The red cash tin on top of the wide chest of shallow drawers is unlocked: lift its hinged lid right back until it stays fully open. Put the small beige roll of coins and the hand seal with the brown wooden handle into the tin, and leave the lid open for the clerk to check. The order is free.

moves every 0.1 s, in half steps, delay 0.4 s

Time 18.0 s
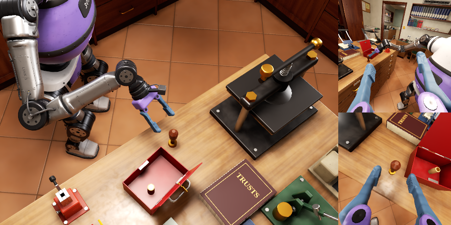C559 R509766395557572460443500418064e405753395 L510700521454507411418457539100e479743603

R521526487
R516520491
R510510492
R505504496
R501502498
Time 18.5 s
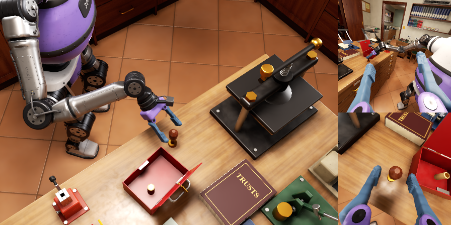C559 R515775390557572460443500418064e407755397 L510700521454507411418457539100e479743603

hold
R500500500501502498460
R500500500501502498460
R500500500500500500460
R500500500500500500460
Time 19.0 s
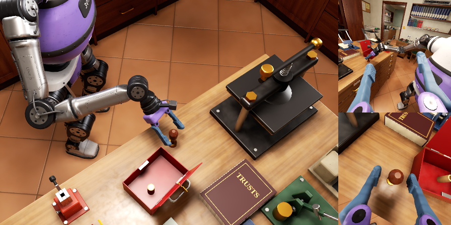C559 R517777389557572460443500418064e409755398 L510700521454507411418457539100e479743603

hold
hold
hold
hold
R496480499
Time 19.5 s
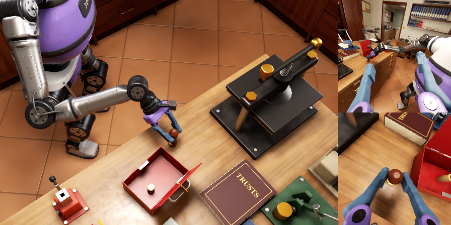C559 R517777389557572460442501418029e409756398 L510700521454507411418457539100e479743603

R491456499
R485426490
R479410478499504502500
R475416454499506502500
R478434429500508500500
R482464408501508498500e483474479
R487490402500508500500
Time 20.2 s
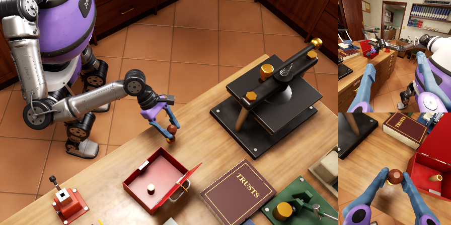C559 R514765388557572460442501419029e409753395 L510700521454507411418457539100e479743603

R489510413498508499500
R490516433498506499500
R491514456
R495508475500504500500
R498504489
